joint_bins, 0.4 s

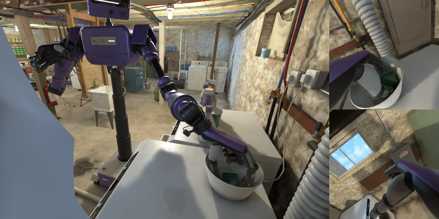R joints 34 13 -43 146 0 -96 111, 608 14 1507, 44 82 -36, 88 -48 -3, 168, tips 26 -19 216, 37 182 218, 7 183 219, -22 184 213, -49 181 180. L joints 31 35 13 58 -20 -67 76, 761 1087 1068, 23 23 -95, 7 -97 -22, 75, tips 26 -31 218, 42 -132 219, 11 -133 219, -17 -70 115, -38 -68 104. Torso joints 781. Camera 1301 957 1585, -88 -29 -38, -32 95 1

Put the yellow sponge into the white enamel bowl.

128 128 128 128 128 128 128 255 128 128 128 128 128 128 128 128 128 128 128 128 128 128 128 128 128 128 130 128 126 127 112 128 127 128 128 128 128 128 128 128 128 128 128 128 128 128 128
